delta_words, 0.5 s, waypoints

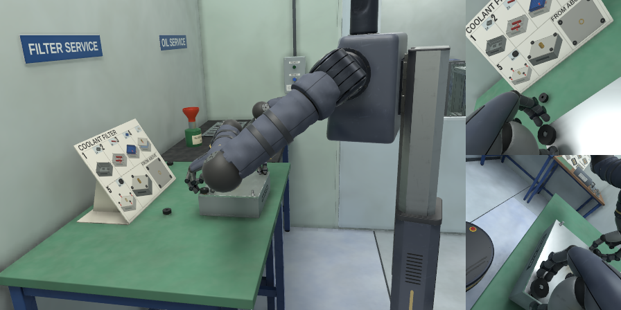R 84 456 1347, 0 100 0, -22 0 -98, 37, tips 15 21 125, 24 72 125, 6 73 125, -10 40 66, -21 39 60. L -122 454 1176, 0 100 1, 97 0 -23, 38, tips 15 -21 125, 24 -73 125, 7 -73 125, -10 -40 66, -21 -39 59. Base. Camera 1396, -2 28 96, 100 6 0

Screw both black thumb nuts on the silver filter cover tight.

R near 1 tipaway 0 close 10t500506500i500495500m500495500r500500500l500500500 L right 1 tipaway 0 close 9t500495500i500505500m500505500r500500500l500500500 B500500500
